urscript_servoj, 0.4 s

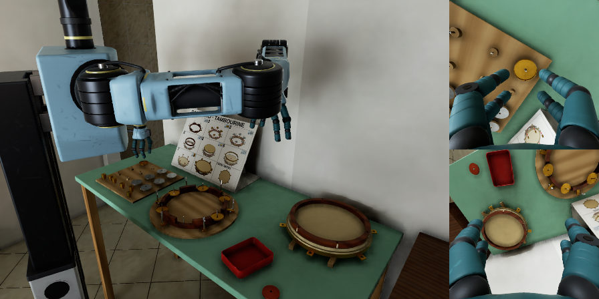R joints 92 31 -83 85 -89 98 144, 521 -125 364, 0 0 -100, 0 100 0, 112, tips 19 -66 131, 19 66 131, -19 66 131, -19 -66 131. L joints 42 93 -90 89 -84 42 42, 280 564 75, 0 -1 -100, 64 77 -1, 40, tips 19 28 131, 19 -28 131, -19 -28 131, -19 28 131. Torso joints 862. Base. Camera 8 -817 651, 43 82 -38, 89 -46 0
servoj([1.6037, 0.5406, -1.4477, 1.4781, -1.5558, 1.7129, 2.5118]) # right
rq_move(0) # right
set_thumb([0.019, -0.066, 0.131]) # right
set_index([0.019, 0.066, 0.131]) # right
set_middle([-0.019, 0.066, 0.131]) # right
set_ring([-0.019, -0.066, 0.131]) # right
servoj([0.7322, 1.6303, -1.5747, 1.5453, -1.4589, 0.7329, 0.7410]) # left
rq_move(163) # left
set_thumb([0.019, 0.028, 0.131]) # left
set_index([0.019, -0.028, 0.131]) # left
set_middle([-0.019, -0.028, 0.131]) # left
set_ring([-0.019, 0.028, 0.131]) # left
set_torso([0.862])
set_base([0.000, 0.000, 0.0000])

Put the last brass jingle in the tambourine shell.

servoj([1.6040, 0.5420, -1.4476, 1.4805, -1.5556, 1.7134, 2.5129]) # right
servoj([0.7066, 1.5831, -1.5952, 1.4844, -1.4460, 0.6864, 0.7213]) # left
set_thumb([0.019, 0.029, 0.131]) # left
